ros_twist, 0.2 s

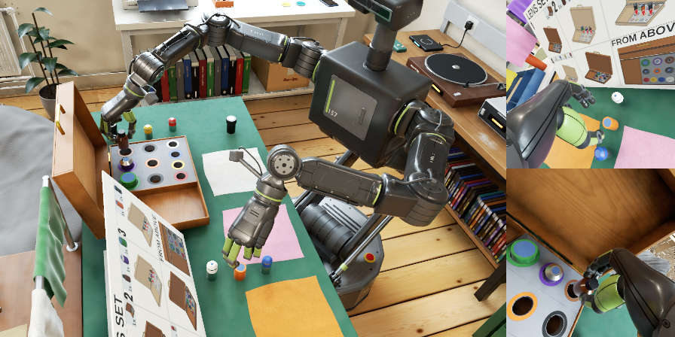R 641 -369 863, -1 1 -100, 95 -31 -1, 25, tips 15 25 124, 24 64 126, 6 64 126, -10 43 56, -22 42 51. L 628 153 889, 0 -1 -100, -96 -28 0, 50, tips 15 -14 124, 24 -79 126, 6 -79 125, -10 -40 66, -21 -39 59. Base. Camera 991 526 1635, -51 -51 -69, -76 65 8

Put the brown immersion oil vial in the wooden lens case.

right_twist: {linear: {x: 0.000, y: 0.000, z: -0.056}, angular: {x: 0.00, y: 0.00, z: 0.00}}
right_gripper: {position: 0.010}
right_thumb: {thumb_x: 0.000, thumb_y: 0.000, thumb_z: 0.000}
right_index: {index_x: 0.000, index_y: 0.000, index_z: 0.000}
right_middle: {middle_x: 0.000, middle_y: 0.000, middle_z: 0.000}
right_ring: {ring_x: 0.000, ring_y: 0.000, ring_z: 0.000}
right_little: {little_x: 0.000, little_y: 0.000, little_z: 0.000}
left_twist: {linear: {x: 0.000, y: 0.000, z: 0.000}, angular: {x: 0.00, y: 0.00, z: 0.00}}
left_gripper: {position: 0.049}
left_thumb: {thumb_x: 0.000, thumb_y: 0.000, thumb_z: 0.000}
left_index: {index_x: 0.000, index_y: 0.000, index_z: 0.000}
left_middle: {middle_x: 0.000, middle_y: 0.000, middle_z: 0.000}
left_ring: {ring_x: 0.000, ring_y: 0.000, ring_z: 0.000}
left_little: {little_x: 0.000, little_y: 0.000, little_z: 0.000}
cmd_vel: {linear: {x: 0.000, y: 0.000}, angular: {z: 0.00}}
